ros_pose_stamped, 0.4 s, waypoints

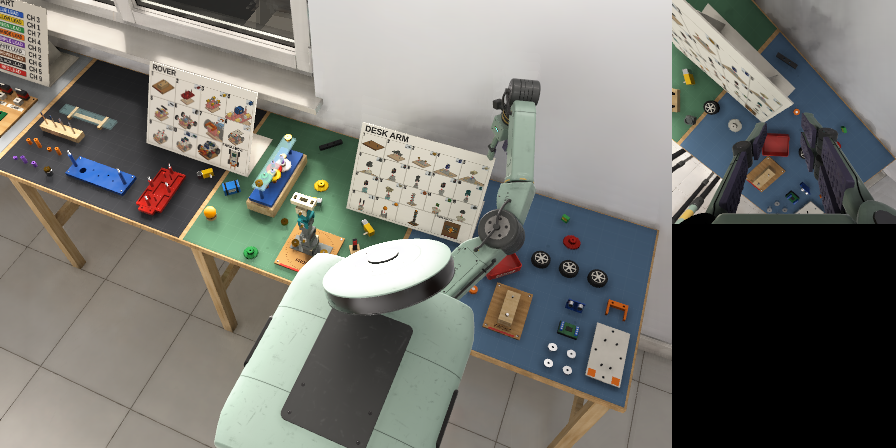R 831 -97 331, 7 8 -99, 70 -71 0, 43. Base. Camera -419 -193 1669, 51 26 -82, 41 -91 -3
pose: {position: {x: 0.8311, y: -0.0970, z: 0.3309}, orientation: {x: -0.924, y: -0.379, z: -0.049, w: 0.021}}
gripper: {position: 0.0434}
base: {forward: 0.0000, left: 0.0000, turn_left: 0.000}

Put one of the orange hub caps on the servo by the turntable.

pose: {position: {x: 0.8312, y: -0.0964, z: 0.3303}, orientation: {x: -0.924, y: -0.379, z: -0.049, w: 0.022}}
base: {forward: 0.0011, left: -0.0219, turn_left: 0.000}
